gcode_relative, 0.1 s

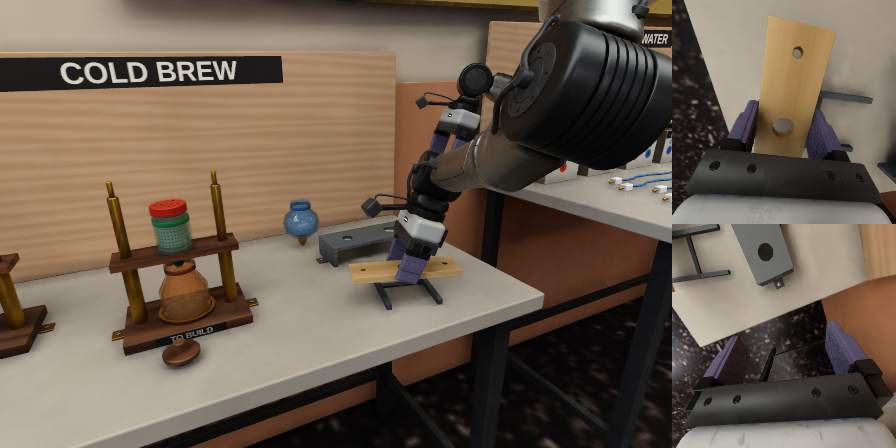R 253 -78 215, 26 22 -94, 62 -79 -1, 94. L 251 270 70, 28 19 -94, 54 -84 -1, 58. Camera 68 888 386, 43 -84 -34, -90 -44 -3

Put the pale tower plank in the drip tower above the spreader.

T2 G91 G1 X13.6 Y9.9 Z16.6 A0.0 B0.0 C0.6 S43.2
